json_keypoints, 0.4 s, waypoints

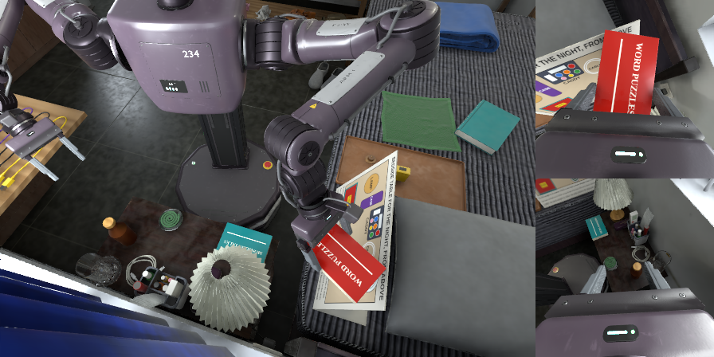R 307 -325 355, 40 58 -71, 82 -57 0, 70. L 503 359 372, 34 38 -86, 75 -67 0, 100. Base. Camera 696 237 973, -51 -3 -86, -4 100 -1
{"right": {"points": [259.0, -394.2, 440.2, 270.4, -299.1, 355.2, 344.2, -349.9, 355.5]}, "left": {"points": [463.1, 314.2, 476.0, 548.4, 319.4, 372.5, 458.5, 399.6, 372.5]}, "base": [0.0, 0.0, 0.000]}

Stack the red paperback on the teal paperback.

{"right": {"points": [258.9, -395.0, 439.8, 270.3, -299.8, 355.0, 344.1, -350.5, 355.2]}, "left": {"points": [395.6, 184.7, 415.1, 476.5, 197.6, 311.3, 389.1, 265.9, 310.9]}, "base": [0.0, -0.1, 0.000]}
